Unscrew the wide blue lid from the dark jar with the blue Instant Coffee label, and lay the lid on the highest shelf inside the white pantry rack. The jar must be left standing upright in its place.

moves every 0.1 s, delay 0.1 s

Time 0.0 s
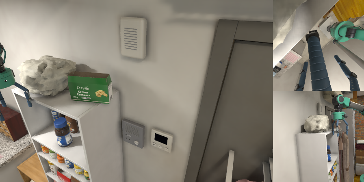C529 R353618413500600500587500451128e392584298

hold
R500499499501499499500
R501498498501498499500
R503496495502496497500
R505495494504494495500
R506493491505491494500
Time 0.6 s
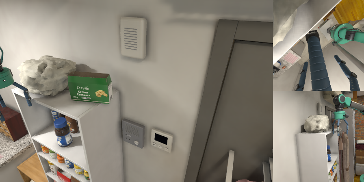C529 R354617413502600502589499453128e393584297

R507490489506489492500
R509489489507489491500
R509490489508488491500
R511490490509488492500
R514490491509488492460
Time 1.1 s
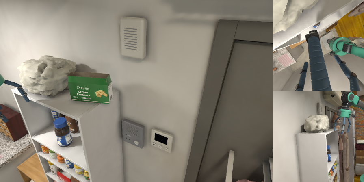C529 R358613407515598516595490472128e398585287

R516491493510489493460
R518492495511489493460
R520492496512489493460
R520491497512489494500
R520491497512489494500
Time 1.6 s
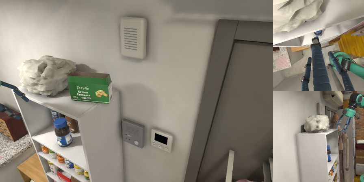C529 R368608404523588541597479491088e408589271

R520491496512489494500
R520492497512489494500
R520492497512489494500
R518493497510491494500
R514494497509493495500
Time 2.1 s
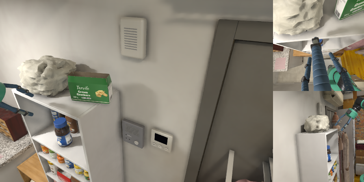C529 R379604402521574564595468506087e417597252

R510495500507494497500
R507497499504496498500
R504498499502498499500
hold
hold
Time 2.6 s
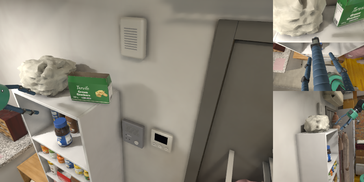C529 R383602402519567572592463511087e419603242

hold
hold
R500501500
R500505500e501506500
R500511500e501512500
R500516500e501518500
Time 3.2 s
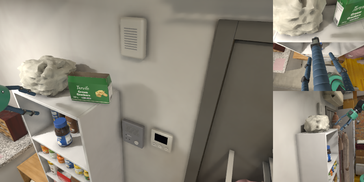C529 R383604402519567572592463510087e419603242

R500520500e501521500
R500524500e501523499
R500526500e502523498
R500524500e501522499
R500521500e501521500
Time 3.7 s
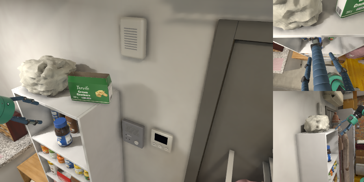C529 R383615402519567572592463510087e419615242

R500520500e501521500
R500521500e501521500
R500521500e501521499
R500520500e500520500
R500520500e500520500
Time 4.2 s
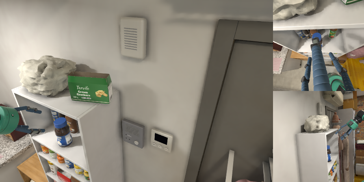C529 R383628402519567572592463510087e419626242

R500520500e501521500
R500520500e501521500
R500519500e501521500
R500520500e500521500
R500521500e500521500
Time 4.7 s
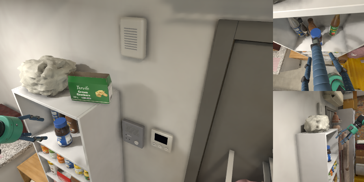C529 R383639402519567572592463510087e419637242

R500520500e501521500
R500520500e501521500
R500519500e500520500
R500515500e500519501
R501509500e500515501
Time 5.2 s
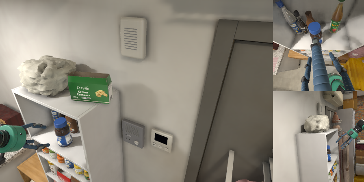C529 R383649402519567572592463510087e419649242

R500504500
R500501500
hold
hold
hold
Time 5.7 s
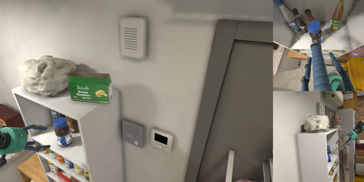C529 R383652402519567572592463510087e418653242

R501499505503501499500
R502498511505503498500
R504496518508506497500
R505494526512508496500
R505493530515509495500
R505493531515509494500
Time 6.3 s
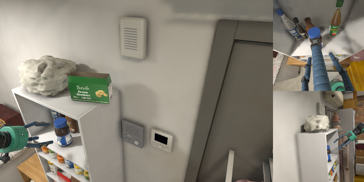C529 R385650409527557577591459498087e420652246

R505493529515509493500
R504493527514509494500
R503495521511507495500
R502497513507504496500
R501498505
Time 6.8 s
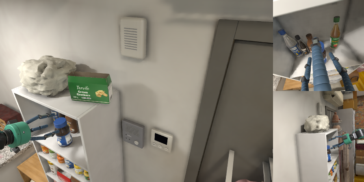C529 R387647423544536582585454475087e419648256

R500499502
hold
hold
R502500503501500499500
R505501508502500499500
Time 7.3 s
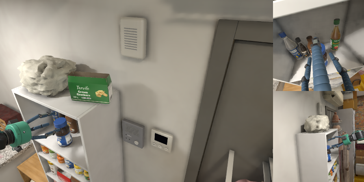C529 R388646426547531583583452471087e418648257

R509501515503500499500
R511501521504500498500
R512502523504500497500
R512502522504500497473
R509501517504500498500
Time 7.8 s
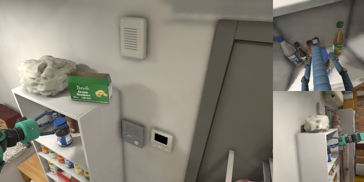C529 R393647436548524584581451468087e412647258

R505501511
R502500504
R501500501
hold
R500499500501500499500
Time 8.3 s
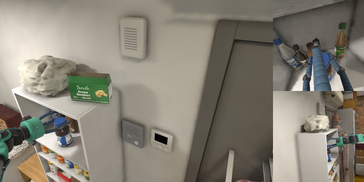C529 R395647440548521585581451466075e408646260

hold
R500499500500500500500
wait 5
R500498499
hold
hold
hold
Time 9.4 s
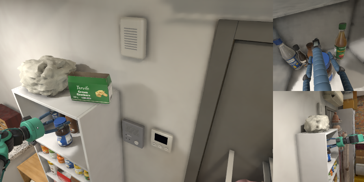C529 R395647440548521585580451466075e409646260

R500501499
R499503497
R494505489502500499500
R487507479503500498500
R481509469503500497500
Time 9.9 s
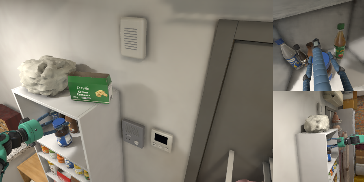C529 R394647436549517586580451464075e411647258

R478512465504500497500
R478514465505500496500
R479515467505500496500
R484514476503500498500
R490510485501500499500
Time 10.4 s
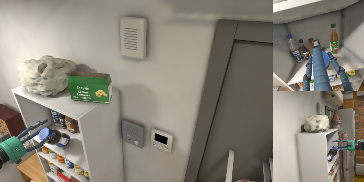C529 R383650416549504587576450459075e430654257

R495506493
R498503498500500500500
hold
hold
R506501505
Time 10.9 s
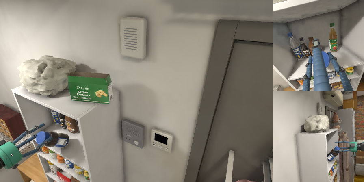C529 R381651413549503587576450459075e435655259

R513501508501500500500
R522501511
R528501514501500499500
R531501515501501499500
R531501516501502499500
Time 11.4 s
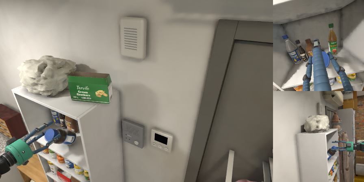C529 R391652419549501587576451458075e429656251

R527500521501503501500
R524500527502505503500
R522500531503506504500
R521501532504507505500
R520501531504508506500
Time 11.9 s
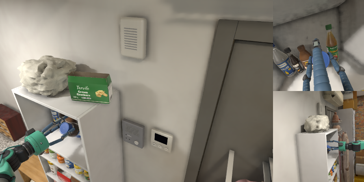C529 R405652433555500583575456450075e412653251

R519501530504508506500
R517501526504507505500
R514503522503506504500
R510505516
R508507513500501501500
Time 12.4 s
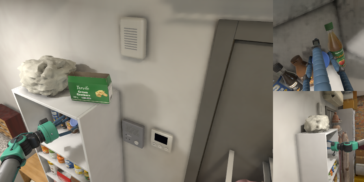C529 R414652446566502575572467439075e401647267

R508510514
R507511516
hold
hold
hold
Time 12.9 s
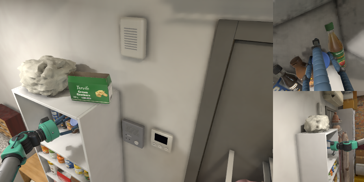C529 R414652447565503576572467439076e400646268

R507513514
R507514515
R508516517501500498500
R508517519500499497500
R507518520498495494500
R506518520496491491500
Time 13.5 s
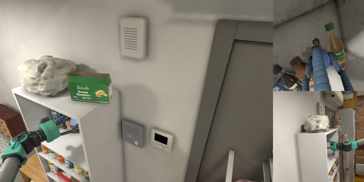C529 R415652447565502576573467439076e399646268

R505517518494489490500
R504517517494489489500
R503517516494488487500
R503517516493488487500
R503517515493488487500
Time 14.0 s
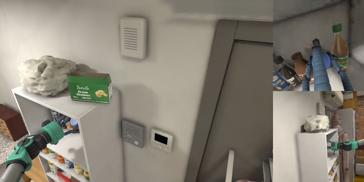C529 R414652449549500587577453456075e397648260

R503516514493488487500
R502514513493488487500
R502512511494490488500
R502505509496494491500
R503498507498498495500
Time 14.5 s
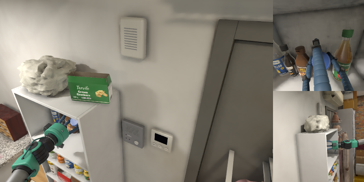C529 R412652450529502596574436479075e390650252

R506493507501502501500
R508489508504507505500
R508489509505510508500
R508491509506511509500
R507492508505510507500
